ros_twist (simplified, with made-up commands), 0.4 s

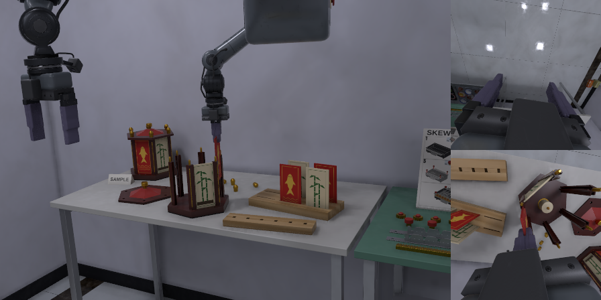R 330 -535 270, 0 1 -100, 100 5 0, 3. L 440 330 462, 0 0 -100, 94 -34 0, 94. Base. Camera -101 1151 628, 23 -95 -23, -97 -22 -5

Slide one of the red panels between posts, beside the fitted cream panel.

right_twist: {linear: {x: 0.000, y: 0.000, z: -0.155}, angular: {x: 0.00, y: 0.00, z: 0.00}}
right_gripper: {position: 0.003}
left_twist: {linear: {x: 0.000, y: 0.000, z: 0.000}, angular: {x: 0.00, y: 0.00, z: 0.00}}
left_gripper: {position: 0.094}
cmd_vel: {linear: {x: 0.000, y: 0.000}, angular: {z: 0.000}}
